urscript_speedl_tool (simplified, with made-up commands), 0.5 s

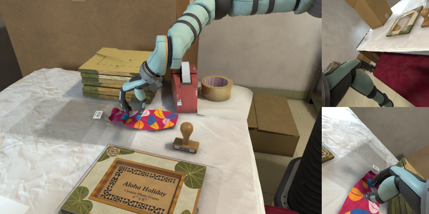R -83 376 590, -1 100 0, -93 -1 37, 25, tips 13 20 105, 18 58 105, 3 58 105. L 395 292 369, 0 100 0, 60 0 80, 81, tips 13 10 103, 18 -89 104, 3 -89 105. Camera 418, -1 53 85, 100 2 0

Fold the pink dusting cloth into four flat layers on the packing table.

right: speedl(in_tool([0.000, -0.037, 0.004, 0.00, 0.00, 0.00]), a=5)
right: rq_move(176)
right: set_thumb([0.000, 0.000, 0.000])
right: set_index([0.000, 0.000, 0.000])
right: set_middle([0.000, 0.000, 0.000])
left: speedl(in_tool([0.000, 0.000, 0.000, 0.00, 0.00, 0.00]), a=5)
left: rq_move(0)
left: set_thumb([0.000, 0.000, 0.000])
left: set_index([0.000, 0.000, 0.000])
left: set_middle([0.000, 0.000, 0.000])
